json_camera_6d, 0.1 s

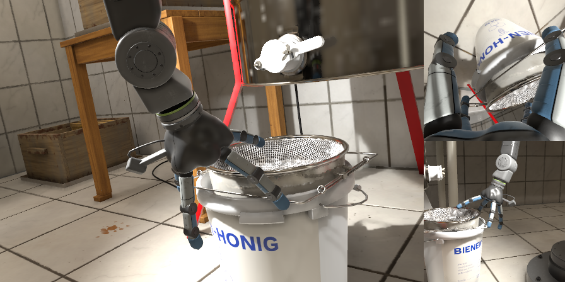R 24 86 595, 41 78 47, 54 -63 56, 150, tips 0 -86 147, 99 2 140, 0 115 128, -99 2 139. Camera 454, -15 -97 -19
{"arm": {"position": [0.024, 0.086, 0.595], "rotation": [-0.734, -0.025, 0.679, 0.541, -0.625, 0.562], "gripper": 0.150, "thumb": [0.000, -0.086, 0.147], "index": [0.099, 0.002, 0.140], "middle": [0.000, 0.115, 0.128], "ring": [-0.099, 0.002, 0.139]}}

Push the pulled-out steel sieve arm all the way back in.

{"arm": {"position": [0.025, 0.086, 0.597], "rotation": [-0.734, -0.025, 0.679, 0.541, -0.626, 0.562], "gripper": 0.150, "thumb": [0.000, -0.086, 0.147], "index": [0.098, 0.003, 0.140], "middle": [0.000, 0.115, 0.128], "ring": [-0.098, 0.002, 0.139]}}
